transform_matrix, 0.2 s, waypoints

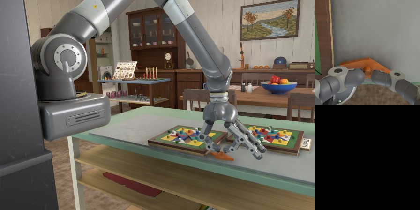R 459 -280 33, 1 -6 -100, 11 -99 6, 8, tips 0 -16 158, 30 125 157, 0 15 160, -30 125 156. Base. Camera -268 -619 357, 75 64 -19, 64 -77 -4
matrix: 0.994 0.106 0.006 0.459 0.106 -0.992 -0.062 -0.280 -0.001 0.063 -0.998 0.033; gripper: 0.008; thumb: 0.000 -0.016 0.158; index: 0.030 0.125 0.157; middle: 0.000 0.015 0.160; ring: -0.030 0.125 0.156
base: 0.000 0.000 0.000

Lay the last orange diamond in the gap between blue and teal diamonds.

matrix: 0.994 0.105 0.007 0.458 0.105 -0.992 -0.063 -0.280 0.000 0.063 -0.998 0.028; gripper: 0.002; thumb: 0.000 -0.013 0.158; index: 0.030 0.125 0.156; middle: 0.000 0.010 0.160
